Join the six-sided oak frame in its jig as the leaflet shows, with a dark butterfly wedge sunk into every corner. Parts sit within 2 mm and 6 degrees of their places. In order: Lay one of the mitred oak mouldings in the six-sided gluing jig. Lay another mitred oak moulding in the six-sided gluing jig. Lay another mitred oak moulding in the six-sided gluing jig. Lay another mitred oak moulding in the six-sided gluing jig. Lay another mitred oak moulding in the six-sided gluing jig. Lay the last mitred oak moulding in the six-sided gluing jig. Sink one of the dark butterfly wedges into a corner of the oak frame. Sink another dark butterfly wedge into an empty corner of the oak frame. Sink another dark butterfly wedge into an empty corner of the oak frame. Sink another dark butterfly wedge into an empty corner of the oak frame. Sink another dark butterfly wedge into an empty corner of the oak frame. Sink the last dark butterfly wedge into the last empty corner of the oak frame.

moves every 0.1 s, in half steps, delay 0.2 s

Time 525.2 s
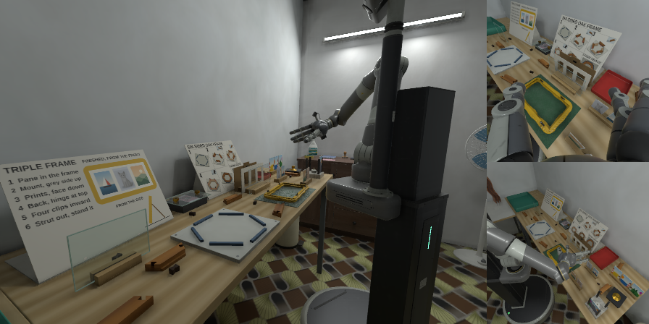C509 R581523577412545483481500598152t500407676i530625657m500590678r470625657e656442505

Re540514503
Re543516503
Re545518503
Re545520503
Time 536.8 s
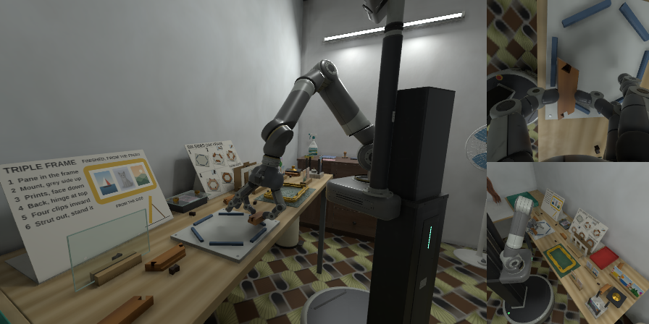C509 R512579431480598498413483547025t500473658i530597675m500521661r470597675e581453495

R483514466507506490500
R490510480503502493500
R494504493501500498500
hold
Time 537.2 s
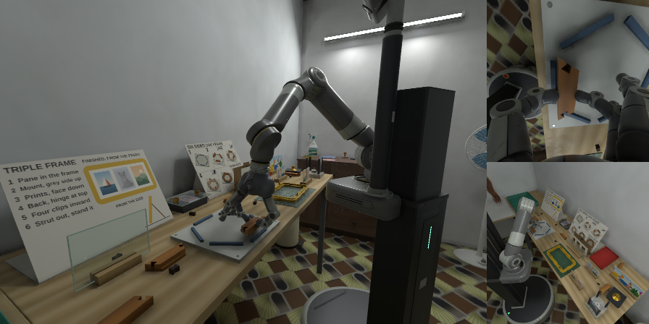C509 R507582422490599507415488551025t500473658i530595676m500521661r470595676e567462486

hold
hold
R503498499501500503500
R507498499502500505500
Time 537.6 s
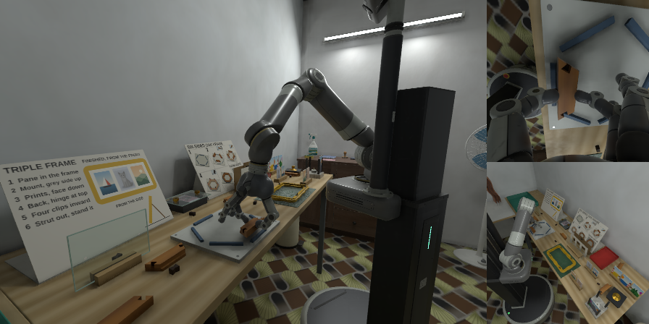C509 R507582422490599507415488551025t500473658i530595676m500521661r470595676e566464485

R507500499503500508500
R504504500503498508500
R503510499504498506500
R500510500
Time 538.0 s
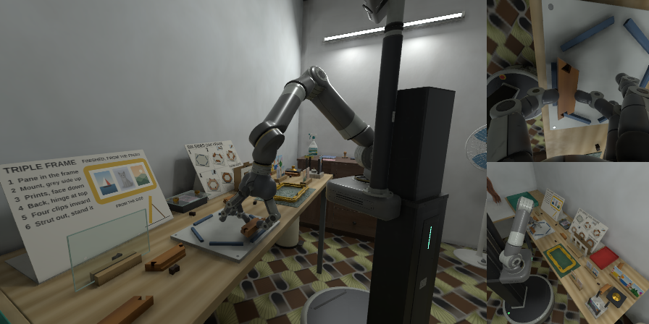C509 R508582422485598508415483550025t500473658i530595676m500521661r470595676e568462484

R500510500
R500510500
R502510501t500508497
R500510500t500505499m500496500
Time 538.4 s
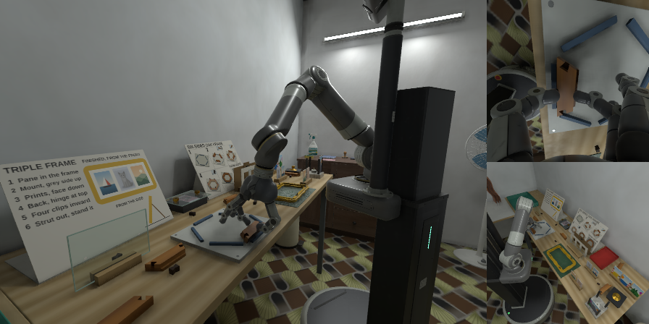C509 R508584422483598510415481549013t500477656i530595676m500513657r470595676e568462483

R500508500t500500502i500530481m500510506r500530481
R499508502t500498503
R500500500t500496505
Rt500496506
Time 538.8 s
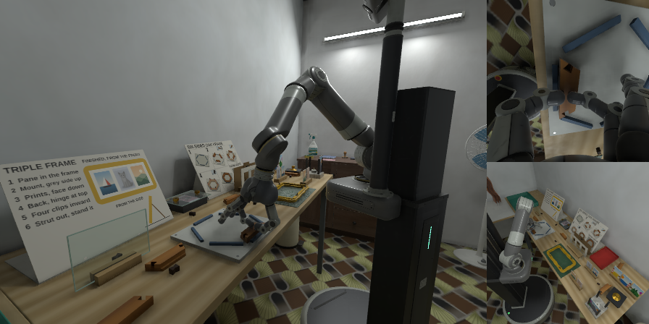C509 R508586421483598509415481549005t500483654i530611668m500512657r470611668e567463482

Rt500496506
Rt500496505i500501499r500501499
hold
Rt500494504m500502500
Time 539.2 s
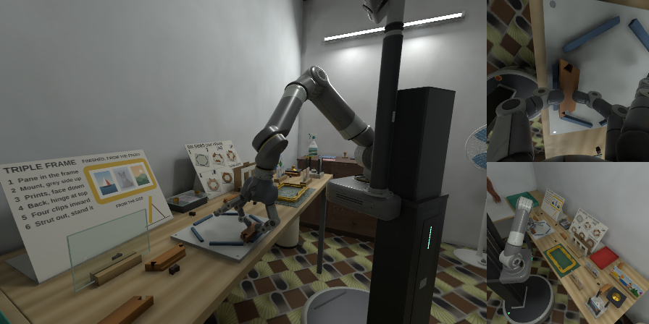C509 R508585421483598509415481549012t500482657i530624658m500517660r470624658e567462482

R499502502t500485505m500508501
R499496502t500490504m500501500
R498490504498500495500t500482504m500508500
R497488507494502489500t500477501m500512500
R497488507493502490500t500486498
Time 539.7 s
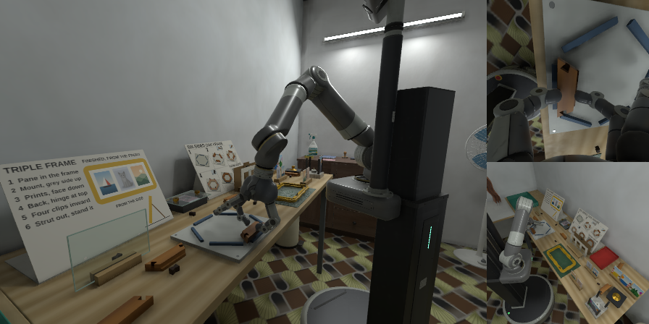C509 R508584421484598509415481549023t500476659i530624657m500522660r470625657e568462482

Rt500497497
R501496498t500504498
Rt500505499
hold
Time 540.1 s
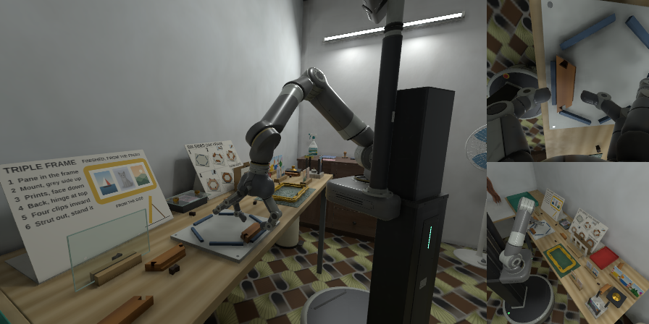C509 R508582423489599506415488550051t500459659i530625657m500533660r470625657e567463486

hold
R498486499499500502500
R491472496494500504500t500502500m500499500
R479470488486498502500i500499501m500496499r500499501
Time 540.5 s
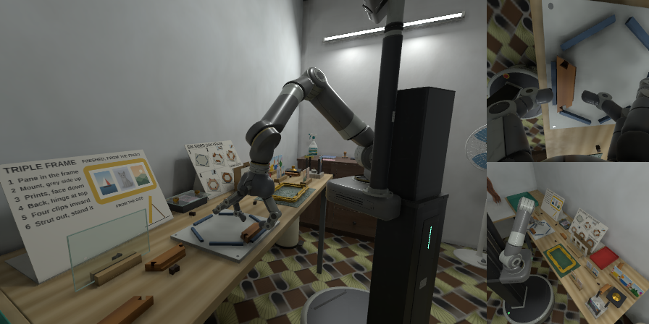C509 R508582422489599506415488550047t500463658i530625657m500534660r470625657e567463485

R465476481478498496500i500500499m500499500r500500499
R457482478469494486500i500499501m500496499r500499501
R457488478460490481500i500501499m500501500r500501499
R458494480450490490500e462568595
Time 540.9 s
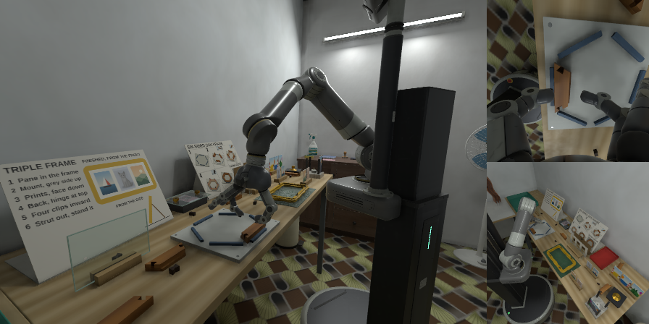C509 R503576419489599496414492551044t500465658i530624658m500532660r470624658e567463490

R460498481443490504500e473574613
R464500483441494517500
R468504483443498526500
R470506484446504534500
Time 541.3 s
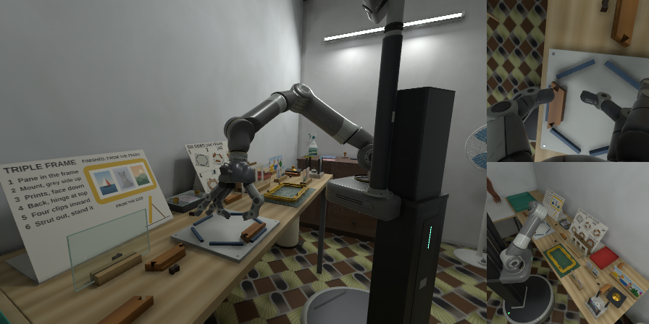C509 R494574414497593462410514542044t500465658i530625657m500532660r470625657e560476508

R472508485447510537500
R473510483453514535500e502584576
R473510483458516533500
R474510481466520530500
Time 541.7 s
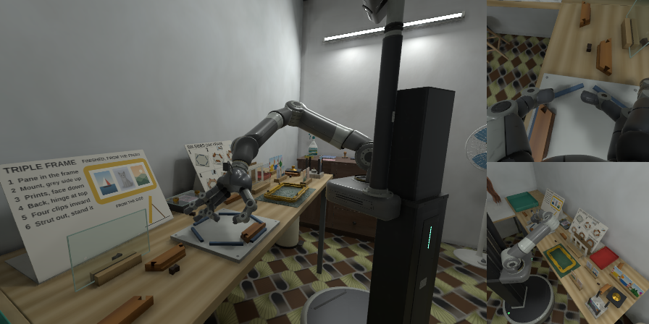C509 R487575409477568431408508539044t500465658i530625657m500532660r470625657e560492529

R474512481473522525500
R470510479479524521500e475470440
R465512481491524515500e474452415
R460512477511522505500e483420381
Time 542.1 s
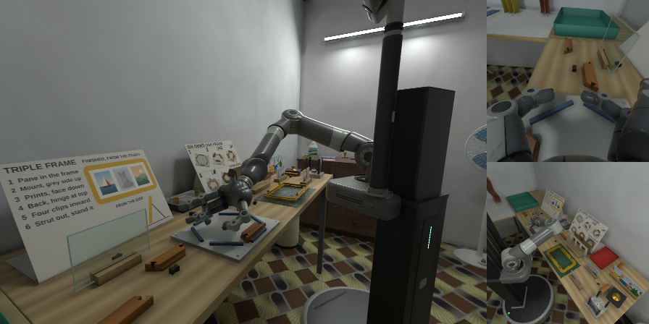C509 R479576405454542422413499550044t500465658i530625657m500532660r470625657e558499532

R453508473527522495500e497400355
R453500473534518489500
R461496480537510482500
R466494484537506478500
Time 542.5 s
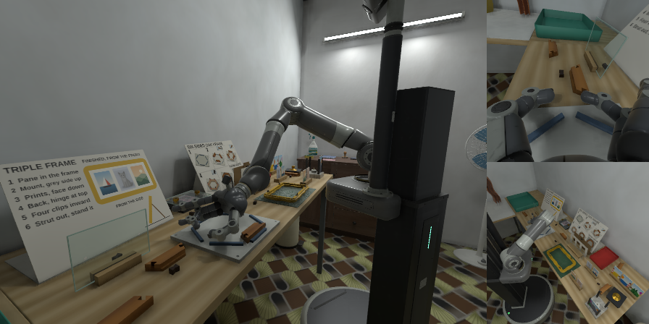C509 R470579401441543432423493563044t500465658i530625657m500532660r470625657e554485509

R465494479535502477500
R461494475533498476500e513482382
R458494476525494481500
R460496472514492484500
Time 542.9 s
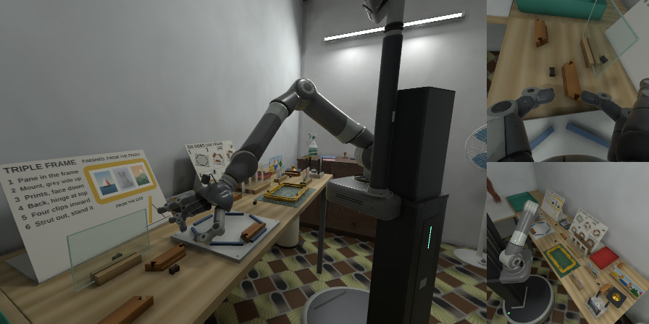C509 R462580397447567448423488563044t500465658i530625657m500532660r470625657e558473483

R465504481507494490500
R473504483500496496500
R486502493498498499500
hold
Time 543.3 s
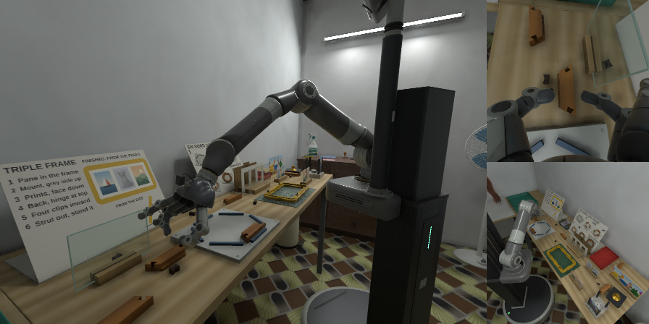C509 R453580391459579454419491558044t500465658i530625657m500532660r470625657e554478471

hold
hold
R501512498
R501524498500498500500t500506499m500496500
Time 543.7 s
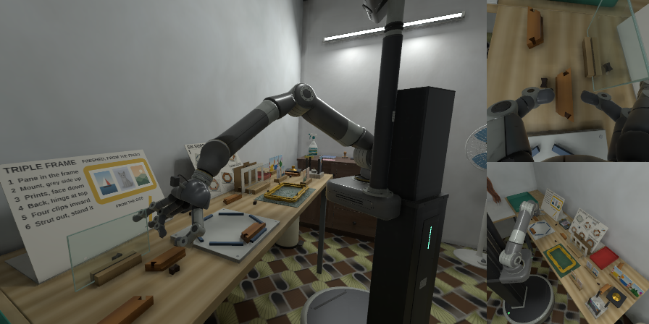C509 R451580390459579453418492557044t500465658i530625657m500532660r470625657e553480471

R500530500t500507500
R497528501m500495500
R500524500t500499500m500499500
R500520500t500501499i500498502m500496499r500498502
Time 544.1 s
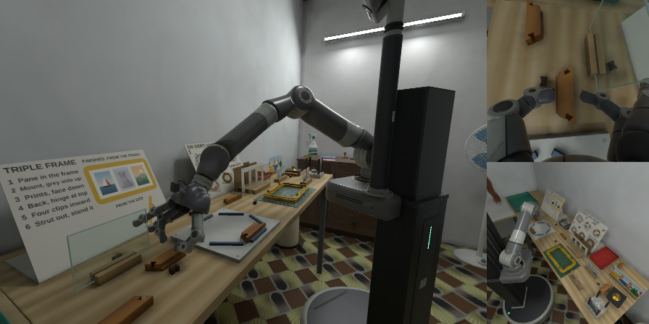C509 R451584390460579453418492556038t500469658i530625657m500530660r470625657e551482471

R499510502t500501500i500500501m500498501r500500501
R499506502t500502499i500499501m500496499r500499501
R499506502t500501500i500500499m500499500r500500499
R500506500t500502499i500499500m500496498r500499500
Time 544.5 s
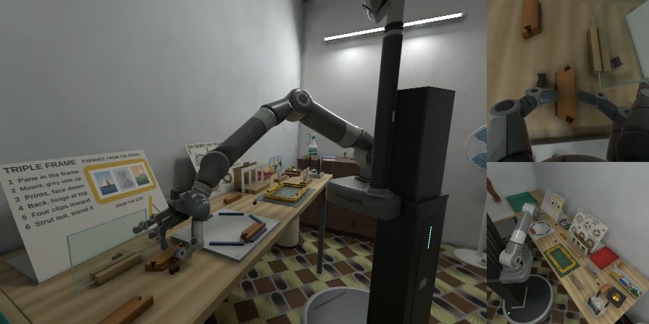C509 R451589390460579453418492556032t500471658i530624657m500526660r470624657e550485471

R500504500t500501501i500504496m500501501r500504496
Ri500505496r500505496
Rt500501500m500500501
Rt500502498i500501499m500495498r500501499
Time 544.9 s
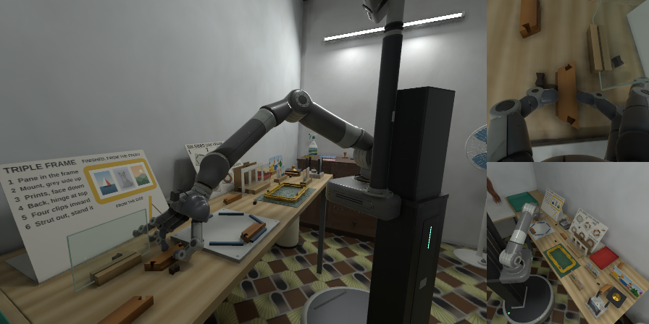C509 R451590390460579453418492556029t500472657i530620661m500524659r470620661e549486471

Rt500503499i500494505m500494498r500494505
Rt500503499i500493506m500494498r500493506
Rt500503499i500492506r500492506
Rt500504499i500492506r500492506
